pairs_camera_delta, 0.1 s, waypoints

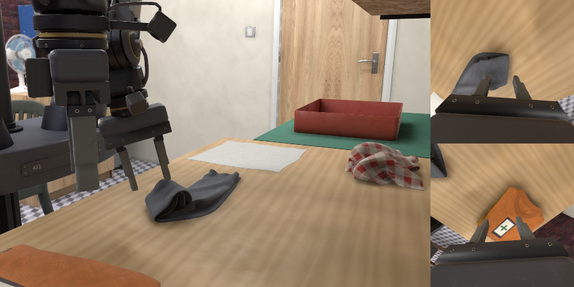R -137 26 415, 0 97 22, 39 21 -90, 60. L -115 60 695, 22 94 28, -93 28 -22, 48. Base. Camera 281, 0 -97 -22

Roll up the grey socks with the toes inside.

R: position x=+0 y=+0 z=+0 | L: position x=+8 y=+25 z=+6 rotation rx=+0.1 ry=+0.3 rz=+0.2 | base forward=+0 left=+0 turn_left=+0.0
